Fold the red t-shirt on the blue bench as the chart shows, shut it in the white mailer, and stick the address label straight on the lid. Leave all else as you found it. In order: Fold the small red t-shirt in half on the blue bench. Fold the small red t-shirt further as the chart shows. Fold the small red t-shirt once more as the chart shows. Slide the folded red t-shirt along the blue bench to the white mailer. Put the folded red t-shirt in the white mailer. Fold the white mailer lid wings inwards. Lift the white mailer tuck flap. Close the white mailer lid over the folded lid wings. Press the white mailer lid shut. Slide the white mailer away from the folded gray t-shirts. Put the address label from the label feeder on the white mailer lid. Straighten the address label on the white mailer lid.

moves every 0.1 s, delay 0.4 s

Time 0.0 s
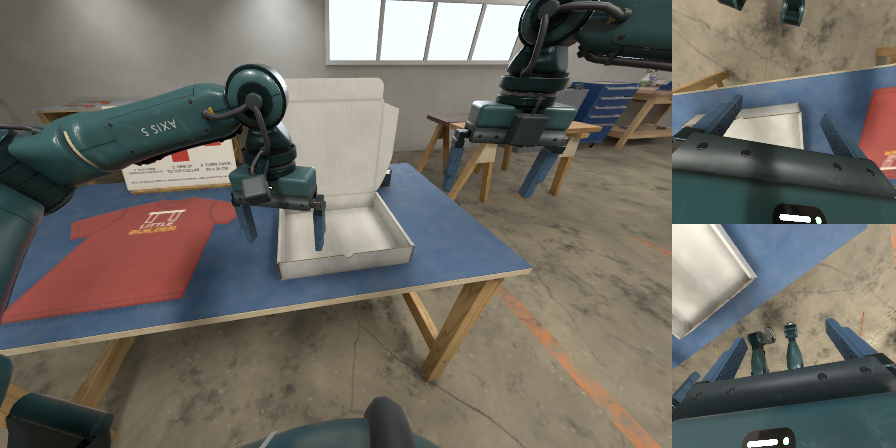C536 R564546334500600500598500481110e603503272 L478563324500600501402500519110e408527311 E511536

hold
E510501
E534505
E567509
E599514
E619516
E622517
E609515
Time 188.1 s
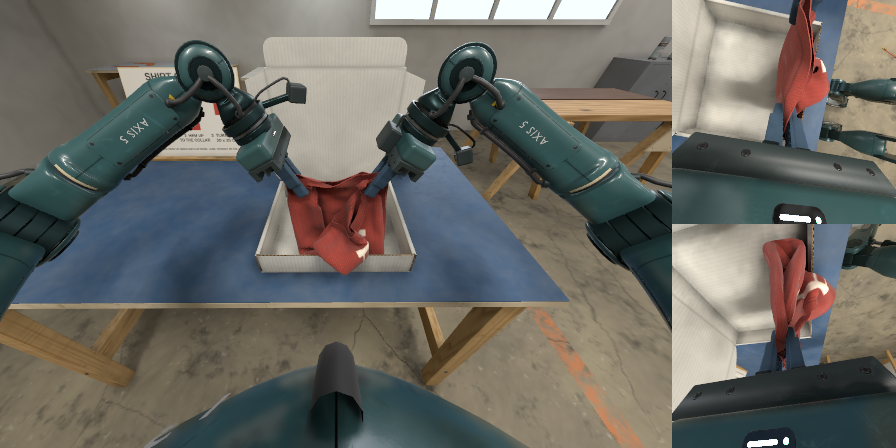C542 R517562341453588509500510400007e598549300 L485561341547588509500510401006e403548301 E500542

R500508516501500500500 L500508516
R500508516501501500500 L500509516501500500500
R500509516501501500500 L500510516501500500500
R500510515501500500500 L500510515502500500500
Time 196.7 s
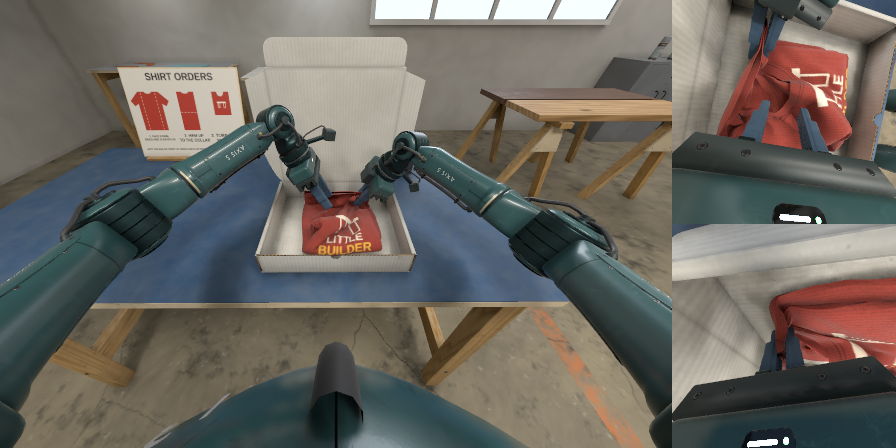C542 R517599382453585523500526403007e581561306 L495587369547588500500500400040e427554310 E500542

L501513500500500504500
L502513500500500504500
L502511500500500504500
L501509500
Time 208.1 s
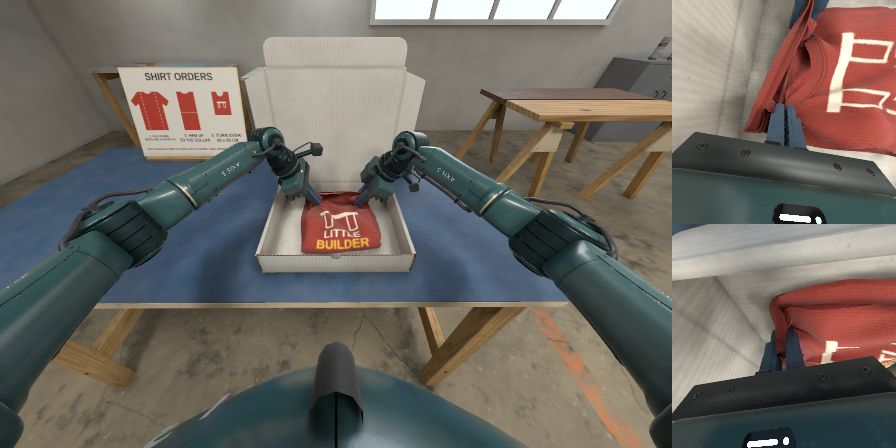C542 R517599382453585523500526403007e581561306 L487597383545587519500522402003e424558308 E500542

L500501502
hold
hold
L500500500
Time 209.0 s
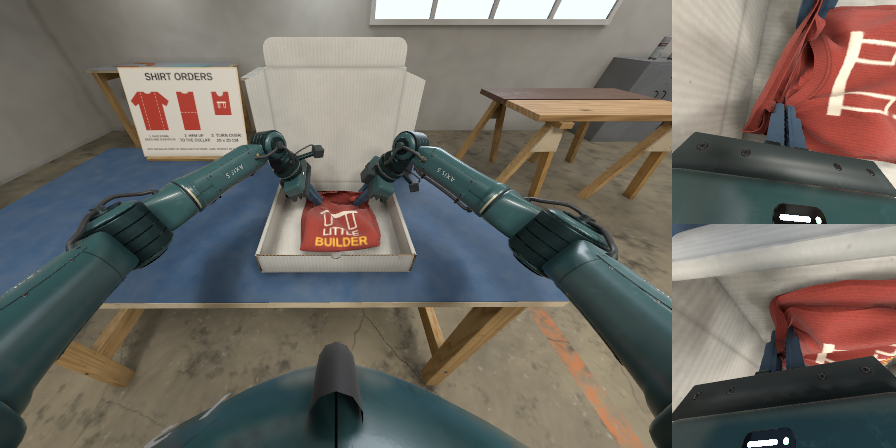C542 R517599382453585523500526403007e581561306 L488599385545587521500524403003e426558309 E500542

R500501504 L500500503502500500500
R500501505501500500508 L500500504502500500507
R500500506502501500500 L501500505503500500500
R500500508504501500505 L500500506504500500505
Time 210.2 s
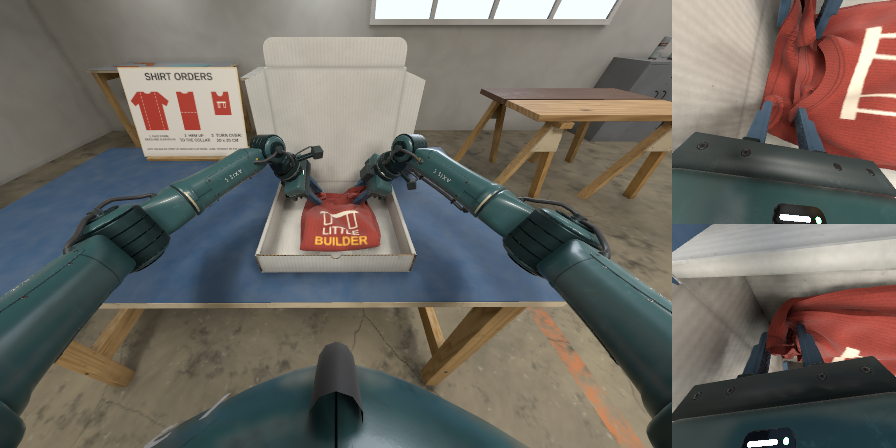C542 R517599390453582533500538407035e579561306 L487598390546582534500538407034e424560308 E500542

R505485500 L496485500
R504487499499500500500 L497486499
R503488498 L497488498499500500500
R503488498498500500500 L496489498498500500500
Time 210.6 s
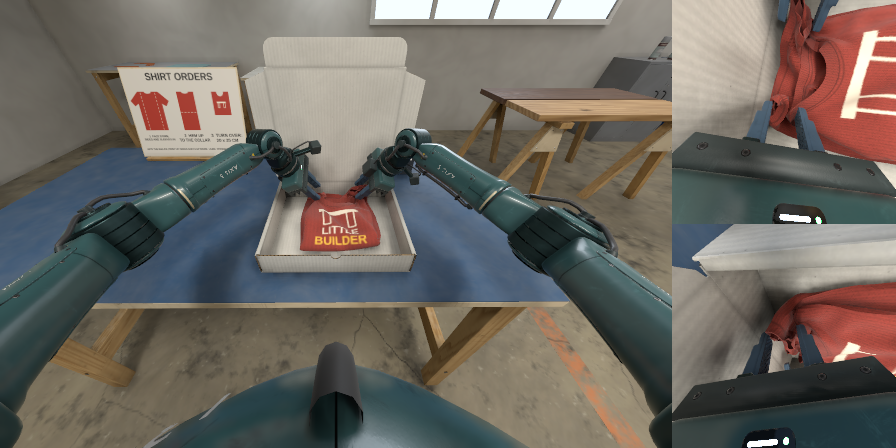C542 R518594391453581536500541409035e580559306 L486594391546581536500540409033e422558308 E500542

R503489496 L496489496498500500500
R502489494498500500500 L497489494498500500500
R503490493498500500500 L497489493497500500500
R503490492497500500500 L497490492
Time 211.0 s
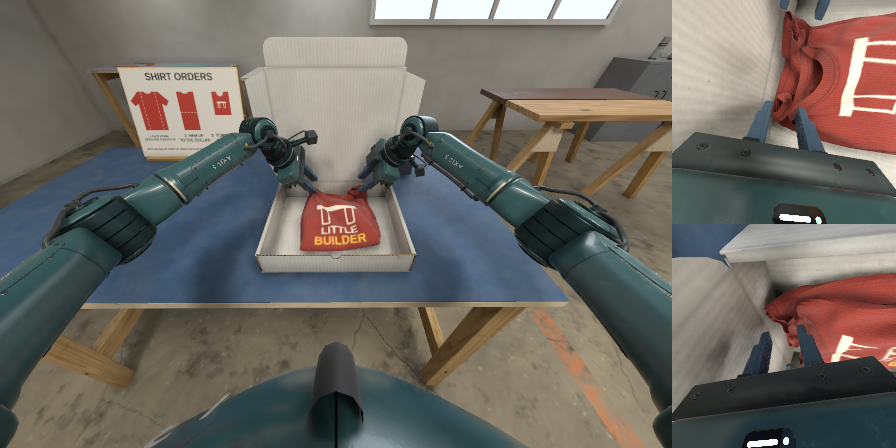C542 R520588391453581535500540408035e582557306 L484588391546581536500540408033e421555308 E500542

R502490490 L497490490498500500500
R502490489498500500500 L497490489498500500500
R503491488498500500500 L497490489498500500500
R502492488497500500497 L498491488497500500500
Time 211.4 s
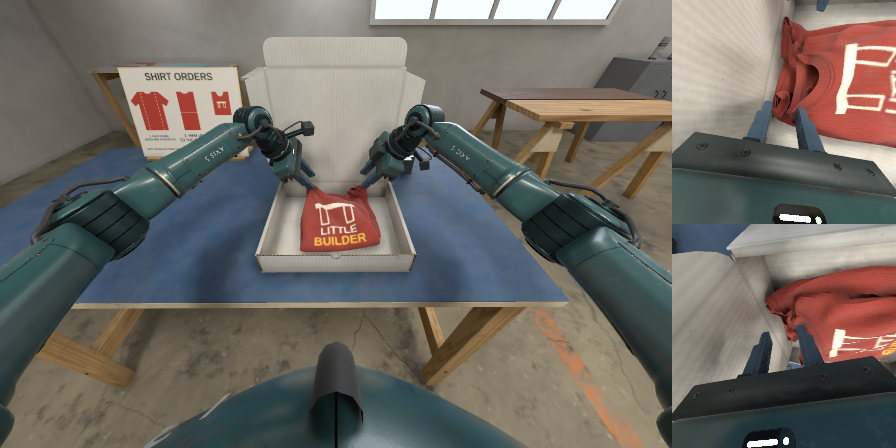C542 R521584388453582533500537407035e583554306 L483583388546583533500537407033e419553308 E500542

R501492488 L497492488
R501493488498500500500 L497493489498500500500
R501494490 L499495490
R501496494499500500500 L499496493
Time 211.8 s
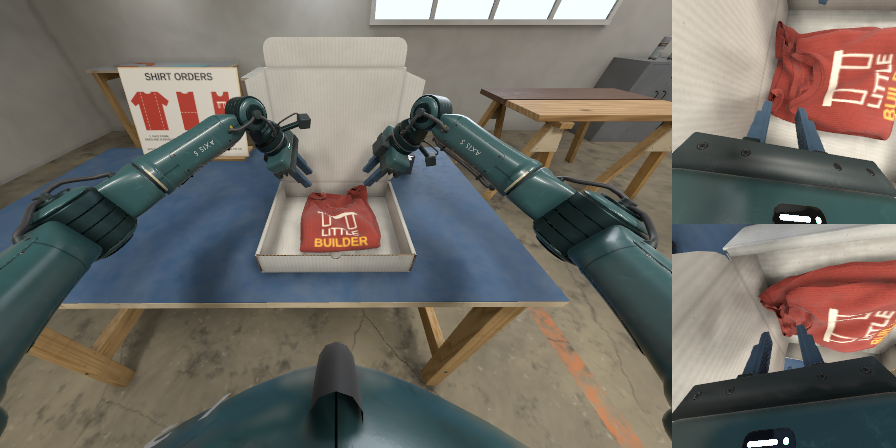C542 R522580384453583530500534406035e586553305 L482579384546583531500534406033e416551307 E500542

R500498497499499500500 L499498496499500500500
hold
hold
R499502493498500500500 L502502494498501500500
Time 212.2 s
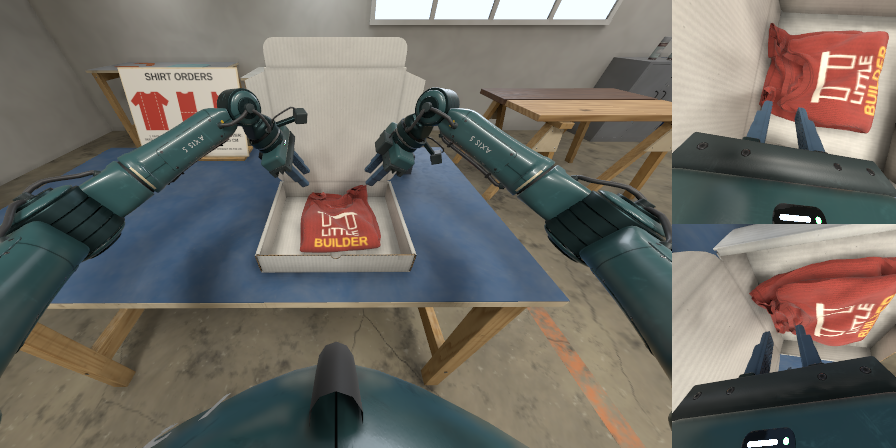C542 R523577379453584528499532405032e589552304 L481576379546584529501532405033e413551306 E500542

R498504486497500499500 L504504486496501501500
R498506480495500499500 L504507480495500501500
R498509476493500499500 L505510476494500501500
R497513474492501499500 L505514475492500501500
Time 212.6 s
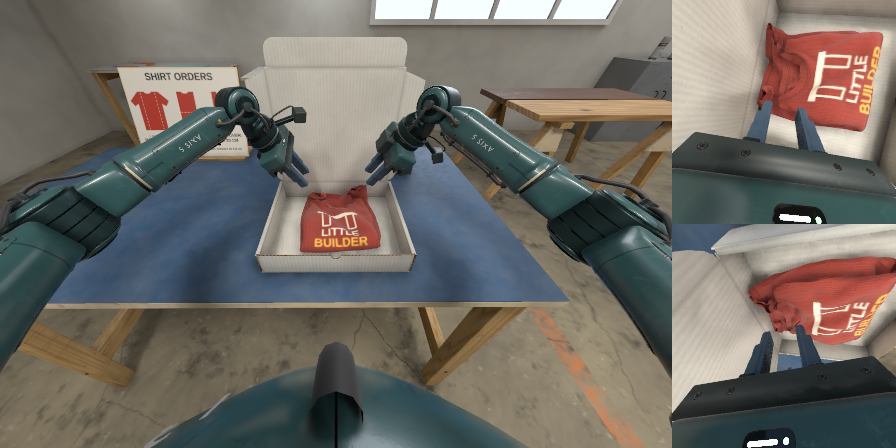C542 R523576378453584527500531405032e589552304 L480575378546584528501531405033e412550306 E500542

R496515474491500499500 L506516474491500501500
R497517477491500498500 L506517476490500501500
R497518480491500498500 L505518480491500501500
R496520483491500498500 L504519484492500501500
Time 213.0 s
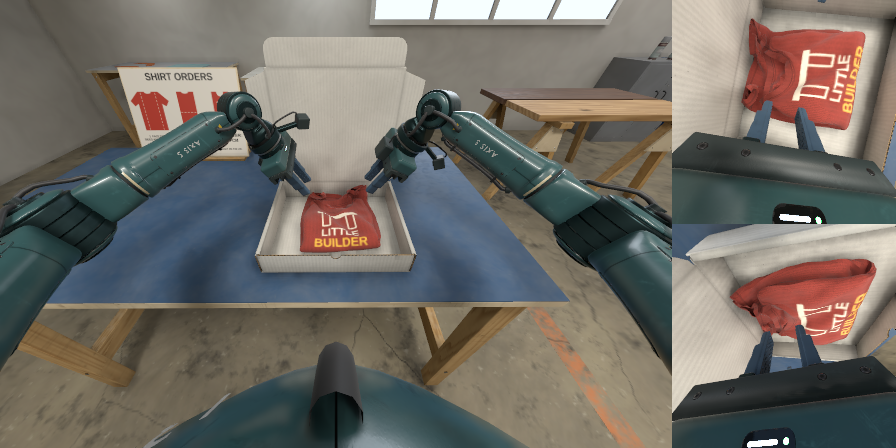C542 R522578370454586521500524403032e592553303 L482578370545587522500524403033e410552305 E500542

R496521487493500498500 L504520487493500501500
R497523491495500498500 L503521490494501502500
R499523493496500498500 L502520493495500502500
R499519495496500499500 L502517495497500501500
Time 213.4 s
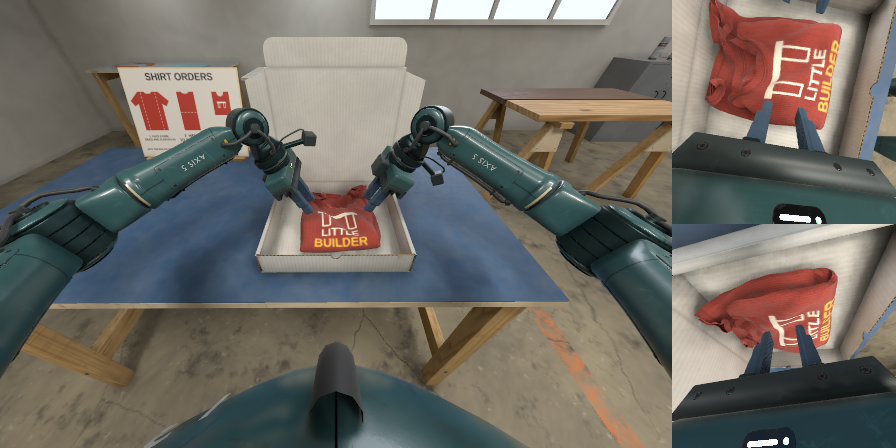C542 R520585360456589510500511401032e593557301 L485585360544589510500511401033e410555304 E500542

R499515497497500499500 L501513497498500501500
R499509499 L500507499
hold
hold
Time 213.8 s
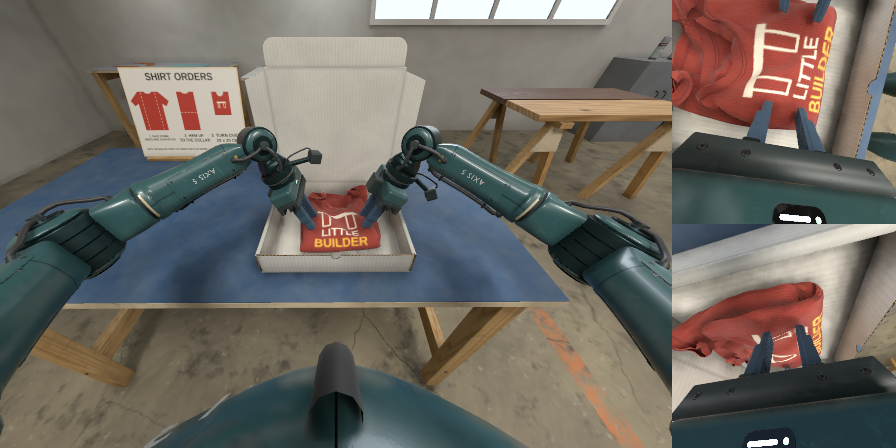C542 R519595355459591502500503400032e592560301 L486594356541591501499502400033e411558303 E500542

hold
hold
hold
R500500500 L500501500
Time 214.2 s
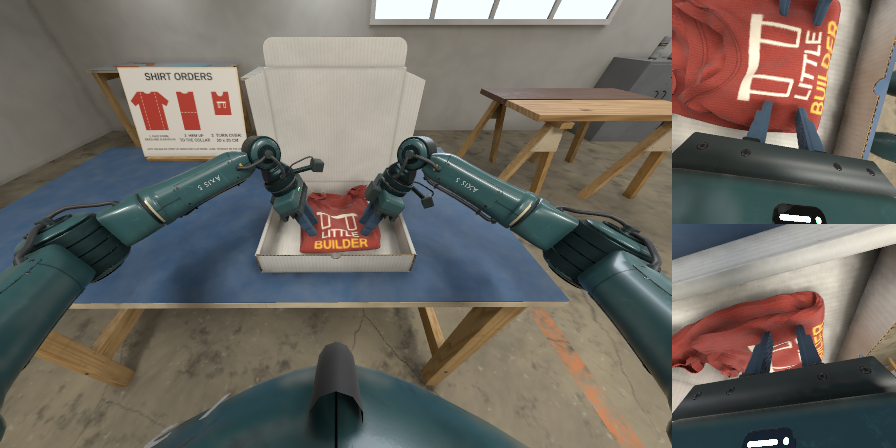C542 R519599355459591500500500400032e592562301 L486598355541591500499500400033e411560303 E500542

R500502500 L500502500
R500503500 L500504500
R500504500 L500504500
R500504500 L500504500
R500504500 L500503500
R500504500 L500503500
R500504500 L500504500
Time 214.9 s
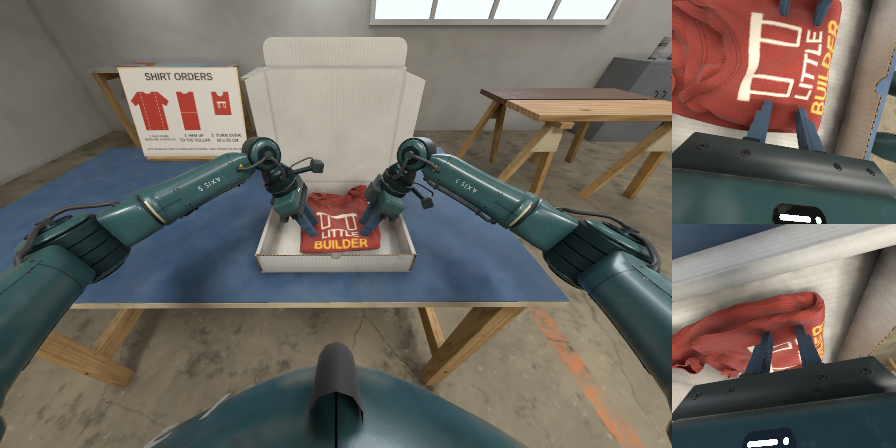C542 R519600355459591500500500400032e592562301 L486598355541591500499500400033e411560303 E500542

R500504500 L500504500
R500503500 L500504500
R500503500 L501503500
R500504500 L500504500
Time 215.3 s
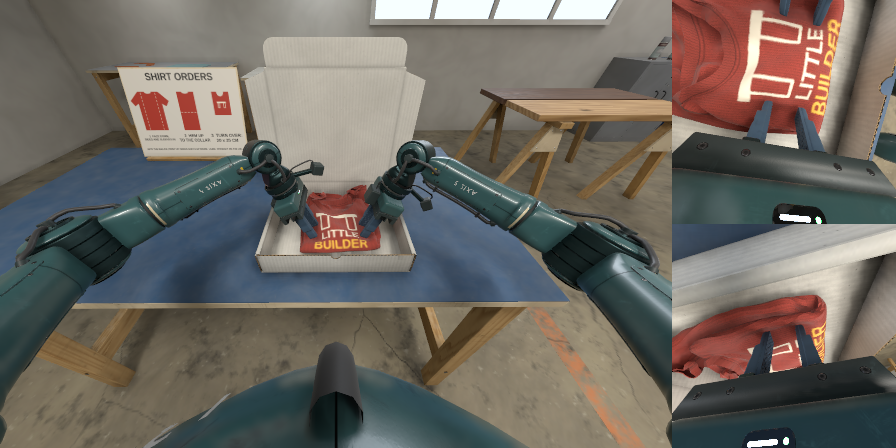C542 R519601355459591500500500400032e592563301 L486600355541591500499500400033e411561303 E500542

R500500500 L500500500
hold
hold
hold
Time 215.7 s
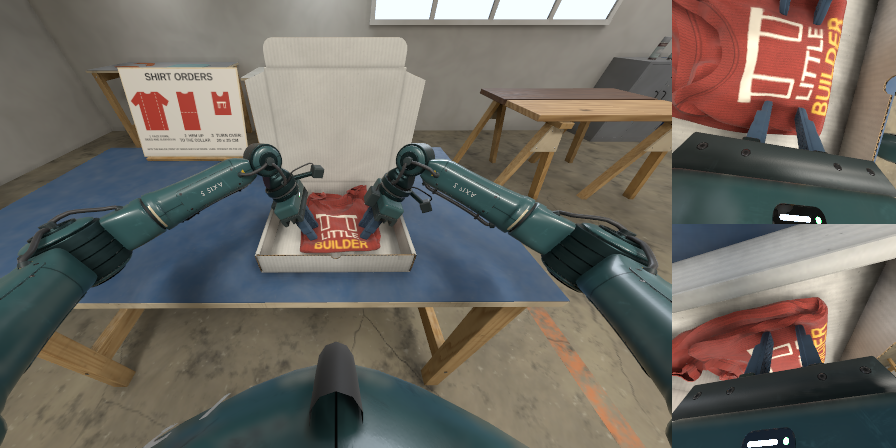C542 R519603355459591500500500400032e592563300 L486601355541591500499500400033e412561303 E500542

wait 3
L500502500
L500503500
L500504500
L500500500
hold
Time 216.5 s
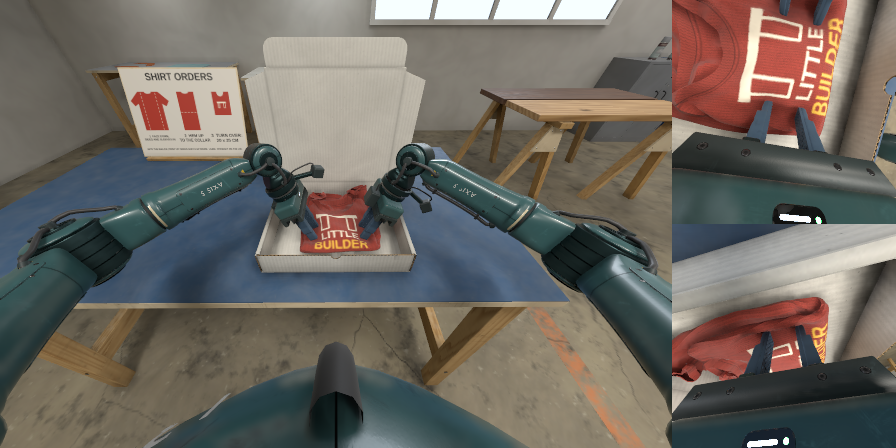C542 R519602355459591500500500400032e592563300 L486601355541591500499500400033e412561303 E500542

hold
hold
hold
hold
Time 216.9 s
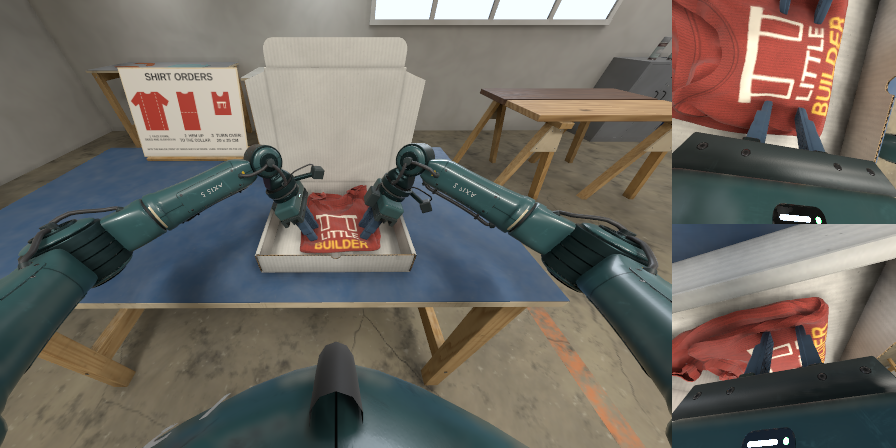C542 R519602355459591500500500400032e592563301 L486602355541591500499500400033e412561303 E500542

hold
L500501500
R500501498 L500501498
R500501495 L500501496
R500501494 L500501495
R500501494 L500501494
R500501493 L500501494
R500500493 L499501494
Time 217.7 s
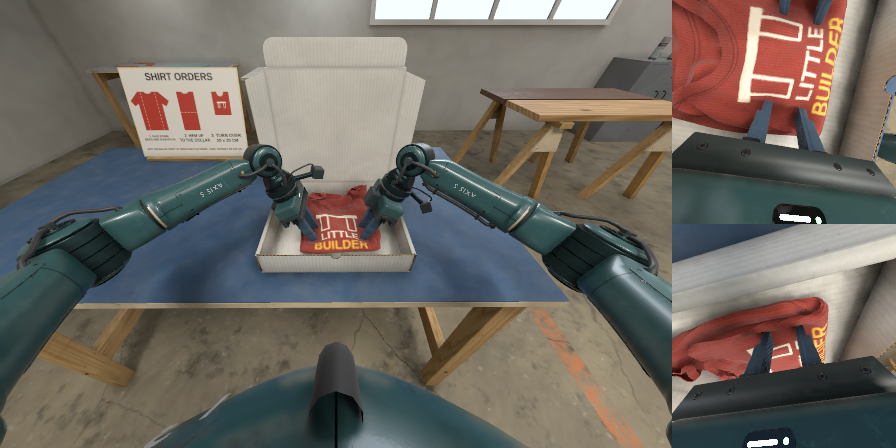C542 R519603354459591500500500400032e592563300 L486602354541591500499500400034e411561303 E500542

R499500494 L499501494
R499501494 L500501494
R499501494 L500501495
R500500494 L500500495
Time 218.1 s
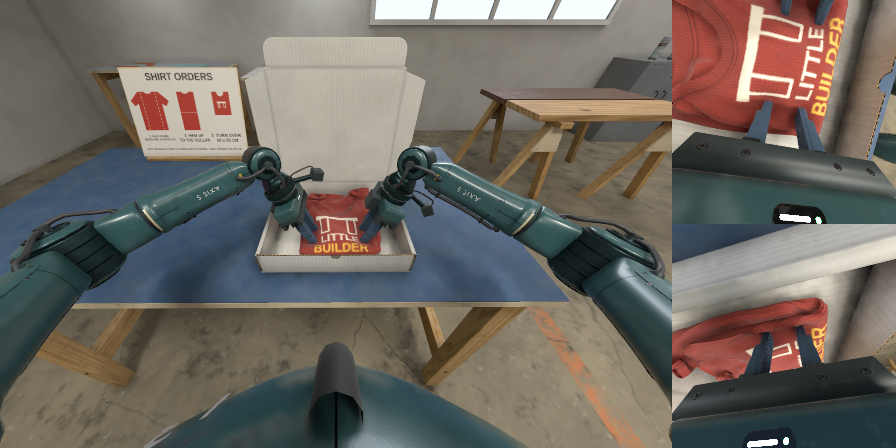C542 R519603351459591500500500400032e594564299 L486602352541591500499500400033e410562302 E500542

R500500494 L499500494
R500501494 L499501494
R500501494 L500501495
R499500494 L500500495
